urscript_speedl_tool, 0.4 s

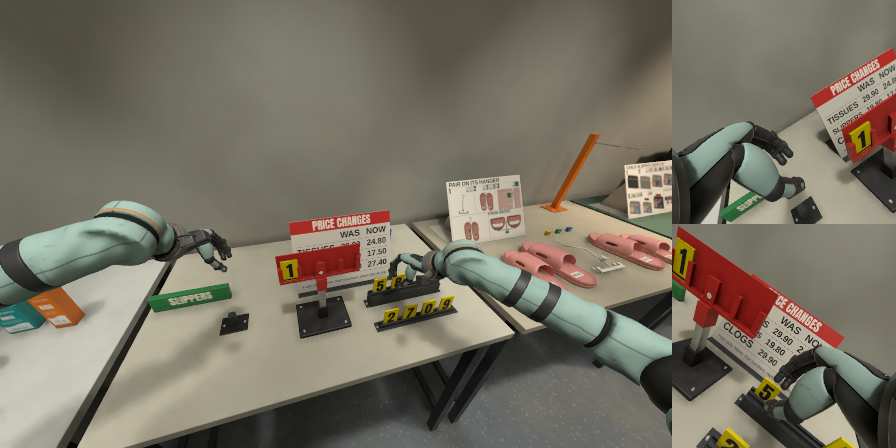R 166 445 446, -29 95 8, -29 -17 94, 22, tips 13 22 105, 20 57 105, 6 57 105. L -247 326 381, 31 94 15, 25 7 -97, 26, tips 13 -20 105, 20 -59 105, 5 -58 105. Base. Camera 628, 0 52 86, 100 0 0

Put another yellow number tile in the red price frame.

speedl(in_tool([-0.168, -0.057, 0.098, -0.06, -0.02, 0.08]), a=5) # right
rq_move(183) # right
set_thumb([0.000, 0.000, 0.000]) # right
set_index([0.000, 0.000, 0.000]) # right
set_middle([0.000, 0.000, 0.000]) # right
speedl(in_tool([0.001, 0.000, 0.000, 0.00, 0.00, 0.00]), a=5) # left
rq_move(173) # left
set_thumb([0.000, 0.000, 0.000]) # left
set_index([0.000, 0.000, 0.000]) # left
set_middle([0.000, 0.000, 0.000]) # left
set_base([0.000, 0.000, 0.000])
